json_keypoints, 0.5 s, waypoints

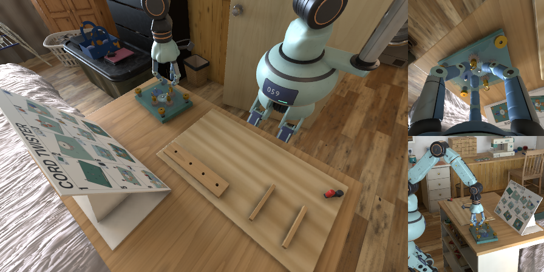R 362 -323 898, 1 0 -100, 89 45 1, 24, tips 0 -21 146, 16 12 146, -18 7 146. Base. Camera 741 173 1306, -47 -42 -78, -64 76 -2
{"arm": {"points": [361.1, -322.8, 1018.5, 342.7, -333.1, 898.3, 381.8, -313.4, 898.6], "thumb": [0.0, -20.7, 146.4], "index": [16.4, 11.6, 146.4], "middle": [-17.5, 6.9, 145.8]}, "base": [0.0, 0.0, 0.000]}

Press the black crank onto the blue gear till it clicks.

{"arm": {"points": [362.7, -195.5, 1044.8, 344.9, -209.7, 924.8, 382.3, -182.9, 924.9], "thumb": [0.0, -21.2, 146.4], "index": [18.1, 10.9, 146.9], "middle": [-18.1, 10.5, 146.5]}}
